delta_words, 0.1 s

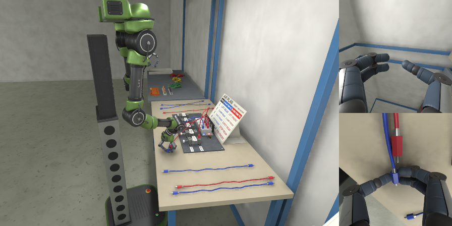R -13 802 1139, 1 100 -7, 97 -3 -23, 12, tips 0 -16 128, 12 14 131, -12 14 130. L -104 263 1864, 96 -21 19, 20 97 10, 24, tips 0 21 129, 12 -20 130, -12 -20 130. Base. Camera 804, 0 40 91, 100 0 0

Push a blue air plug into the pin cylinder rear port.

R up 26 tipaway 0 close 12t500506497i500495498m500495497 L right 0 close 1t500500500i500500500m500500500 B500500500
